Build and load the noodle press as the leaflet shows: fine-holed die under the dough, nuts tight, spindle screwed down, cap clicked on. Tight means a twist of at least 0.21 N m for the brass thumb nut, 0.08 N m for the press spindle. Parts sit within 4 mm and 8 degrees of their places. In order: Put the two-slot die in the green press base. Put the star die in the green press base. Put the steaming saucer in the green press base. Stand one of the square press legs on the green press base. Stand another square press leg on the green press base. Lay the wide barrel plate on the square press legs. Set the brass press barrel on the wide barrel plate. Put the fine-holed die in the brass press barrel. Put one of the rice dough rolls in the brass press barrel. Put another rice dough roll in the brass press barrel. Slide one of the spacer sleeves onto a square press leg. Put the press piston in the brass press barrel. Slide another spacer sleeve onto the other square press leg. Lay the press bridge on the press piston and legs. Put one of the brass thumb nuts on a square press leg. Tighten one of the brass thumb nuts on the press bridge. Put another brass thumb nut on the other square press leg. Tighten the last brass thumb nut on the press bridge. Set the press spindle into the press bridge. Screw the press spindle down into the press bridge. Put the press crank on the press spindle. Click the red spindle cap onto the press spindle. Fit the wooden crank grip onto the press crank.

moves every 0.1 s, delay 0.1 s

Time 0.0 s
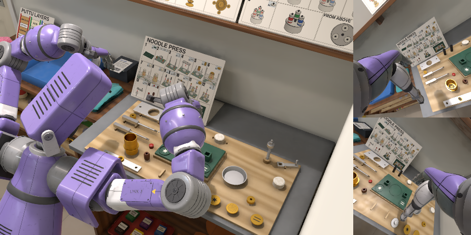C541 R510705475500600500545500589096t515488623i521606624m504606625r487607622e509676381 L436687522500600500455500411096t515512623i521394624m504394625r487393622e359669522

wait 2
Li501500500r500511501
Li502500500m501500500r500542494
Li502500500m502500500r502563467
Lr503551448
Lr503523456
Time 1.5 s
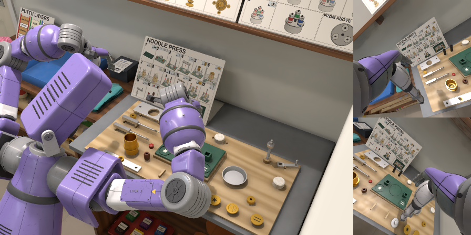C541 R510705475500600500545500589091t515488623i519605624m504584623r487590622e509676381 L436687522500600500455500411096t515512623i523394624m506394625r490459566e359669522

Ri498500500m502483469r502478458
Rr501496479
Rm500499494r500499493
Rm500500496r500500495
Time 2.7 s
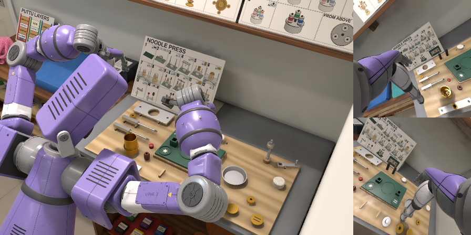C541 R524705472500600500548500588072t515488623i515605624m506544575r490540566e521676378 L451687521500600500452500412096t515512623i523394624m506394625r490459566e375669522

B517465489
B515467489
B514470490
B511476492
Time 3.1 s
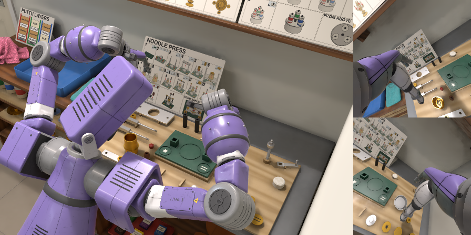C541 R543705467500600500551500586072t515488623i515605624m506544575r490540566e536676373 L471687518500600500449500414096t515512623i523394624m506394625r490459566e394669522

B508482494
B505489496
hold
hold
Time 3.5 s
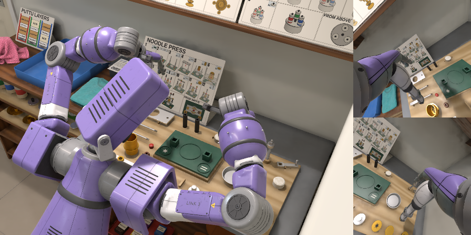C541 R553705463500600500552500585072t515488623i515605624m506544575r490540566e544676370 L482687516500600500448500415096t515512623i523394624m506394625r490459566e405669522

hold
hold
hold
hold
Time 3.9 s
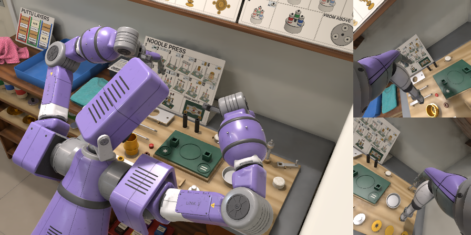C541 R552705463500600500552500585072t515488623i515605624m506544575r490540566e544676370 L482687516500600500448500415096t515512623i523394624m506394625r490459566e405669522

hold
hold
R500498500 L500498500
R500493500e499493499 L500493499e506501503
R500486499e499486499 L499486499e509499505
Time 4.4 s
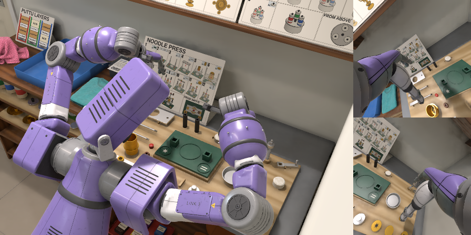C541 R553705463500600500552500585072t515488623i515605624m506544575r490540566e544676370 L482687516500600500448500415096t515512623i523394624m506394625r490459566e405669522

R500480499e498480498 L500480500e509493504
R500475500e497475499 L500475500e509489502
R499473500501500500500e496474499 L500473499501500500500e509486500
R499473500e496474499 L500473499e507484499
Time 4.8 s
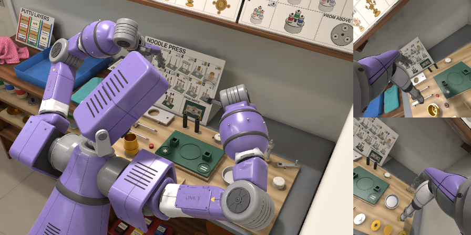C541 R553697463500600500552500585072t515488623i515605624m506544575r490540566e543668369 L482679516500600500448500415096t515512623i523394624m506394625r490459566e409667523

R500476500e497475499 L500475500e505483499
R500478500e497476499 L500478500e503484499
R500479500e498477499 L500480500e502484499
R500478499e497476499 L499478500e502484499
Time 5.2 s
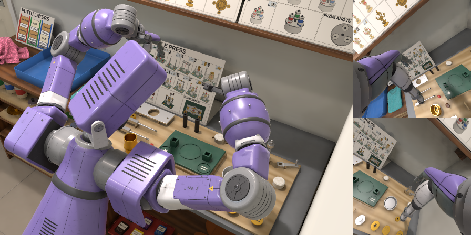C541 R552686463500600501552499585072t515488623i515605624m506544575r490540566e541658369 L482668516500600501448501415096t515512623i523394624m506394625r490459566e411659522

R500476500500500499500e497474499 L499476499e502481498
R500478500e497475499 L500478499e501481498
R500479500e497475498 L500479500e500481497
R500479500e497476498 L500479500e499481497
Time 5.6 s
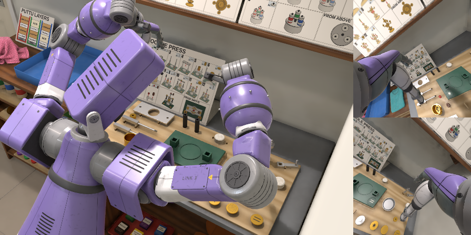C541 R552676463501600501552499585072t515488623i515605624m506544575r490540566e540647369 L482658515500600501448501415096t515512623i523394624m506394625r490459566e412652521

R500480500e498476498 L500480500e499482497
R500479500e497474498 L501479500e499481497
R500483500e497474498 L501483501e499484497
R501486501e498474499 L501487502e498486498
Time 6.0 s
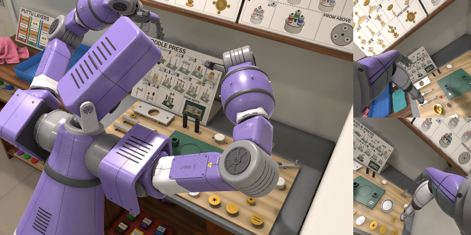C541 R552668463501600501552499585072t515488623i515605624m506544575r490540566e539637368 L482650515500600501448501415096t515512623i523394624m506394625r490459566e412644520

R501494502499500501500e499482500 L501495502499500500500e498492499
R501500502 L501501502e499498500
hold
R500498499
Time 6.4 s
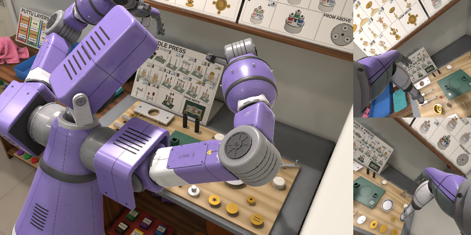C541 R553665463500600499552501585072t515488623i515606624m506544575r490540566e538629368 L482647516500600500448500415096t515512623i523394624m506394625r490459566e412641520

hold
hold
hold
L500501502
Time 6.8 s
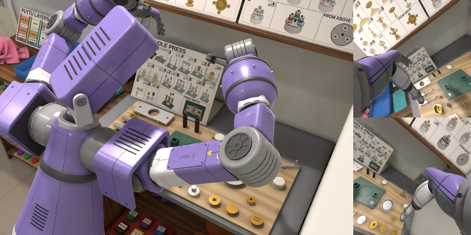C541 R553665463500600500552500585072t515488623i515606624m506544575r490540566e538629368 L482647516500600500448500415096t515512623i523394624m506394625r490459566e412641519

L501505503499501500500
L502511506499502500500e501514506
L502516508498502499500e502520507
L502521511498503498500e498526509
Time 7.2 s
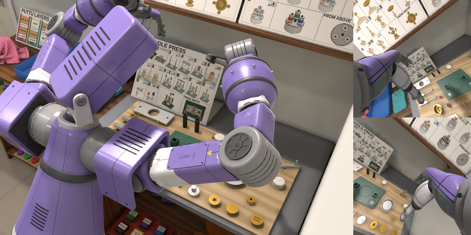C541 R553664463500600500552500585072t515488623i515606624m506544575r490540566e538629368 L483649517500600499446499416096t515512623i523394624m506394625r490459566e412643521

L502526513498503498500e496532510
L502530514497504498500e496535509
L501536515497503498500e494542509
L499540517497503497500e492546507
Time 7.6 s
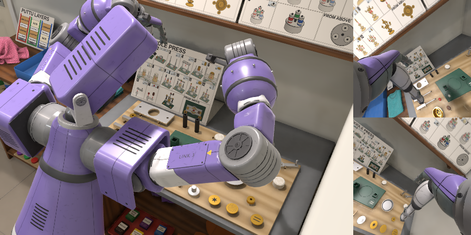C541 R553665463500600500552500585072t515488623i515606624m506544575r490540566e538629368 L484660522503600495443498418096t515512623i523394624m506394625r490459566e411656524

L496544518497502497500e489550505
L493546517497502497500e487551501
L491549516498501497500e485553498
R500500500 L488550515499500497500e482553494
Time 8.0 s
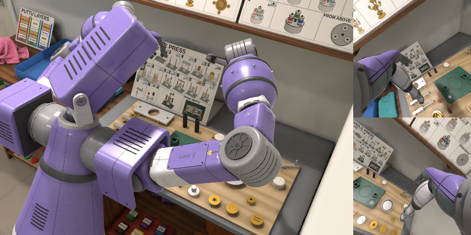C541 R553665463500600500552500585072t515488623i515606624m506544575r490540566e538629368 L483677529507599491439497420096t515512623i523394624m506394625r490459566e407676526

L485550514e480551490
L481550513500498499500e477549486
L478550510501497500500e475546482
L475548508e474543480
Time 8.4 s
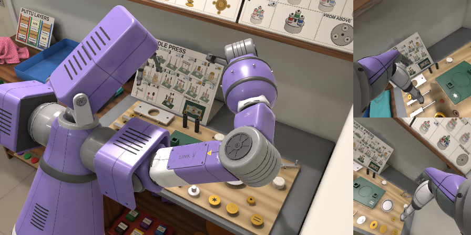C541 R553664463500600500552500585072t515488623i515606624m506544575r490540566e538629368 L477699535510599490440498420096t515512623i523394624m506394625r490459566e398697523

L473545507502498502500e474538478
L472542505503497503500e474533477
L472537503503496503500e475527477
L473534501503497503500e476523478
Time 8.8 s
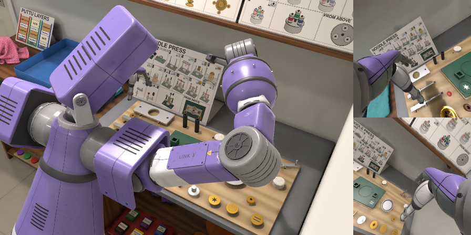C541 R553664463500600500552500585072t515488623i515606624m506544575r490540566e538629368 L466718539508599493443499418096t515512623i523394624m506394625r490459566e387714513

L474530500503498504500e478519479
L476524500503498504500e481514481
L479519499502498504500e484511483
L483516498502499503500e487508487
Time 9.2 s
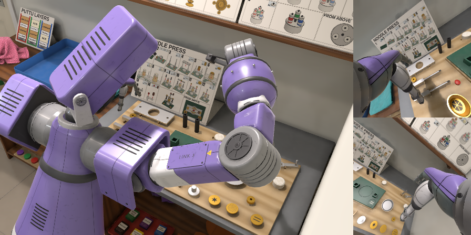C541 R553664463500600500552500585072t515488623i515606624m506544575r490540566e538629368 L454730539504600497446500416096t515512623i523394624m506394625r490459566e377722505

L487512499502499503500e489506490
L491507499e494504494
L496503500
hold
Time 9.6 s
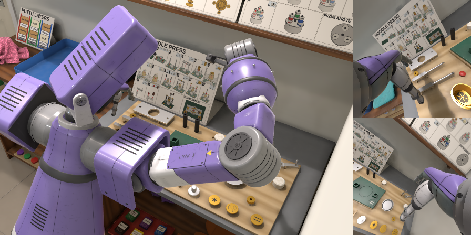C541 R553664463500600500552500585072t515488623i515606624m506544575r490540566e538629368 L448735539501600500448500415096t515512623i523394624m506394625r490459566e373725500

L500500500
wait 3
R502502500
R504506499500499500500e506509499
R506511498e510516498
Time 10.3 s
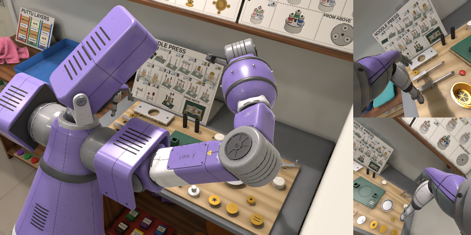C541 R553665463500600500552500585072t515488623i515606624m506544575r490540566e538629368 L448736539500600500448500415096t515512623i523394624m506394625r490459566e372725500

R508515497501498500500e513523497
R511519496501498499500e514529496
R514523494501498499500e515537495
R515527493501498499500e515543495
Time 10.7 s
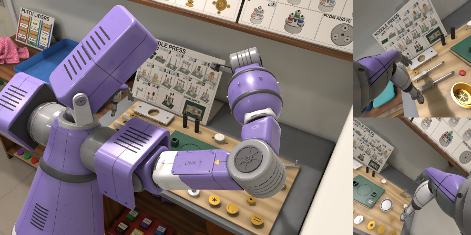C541 R556671462501600501550499587072t515488623i515606624m506544575r490540566e543638367 L448736539500600500448500415096t515512623i523394624m506394625r490459566e372725500

R516530492501499499500e514549494
R517534491502501499500e511554495
R518537489502502499500
R517538487502503498500
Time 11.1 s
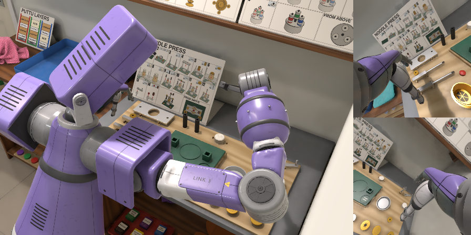C541 R563683459502600503549497587072t515488623i515606624m506544575r490540566e549659364 L448736539500600500448500415096t515512623i523394624m506394625r490459566e372725500

R517540484502505499500e495562492
R516541482502507499500
R514542479501509499500
R511543477501511500500
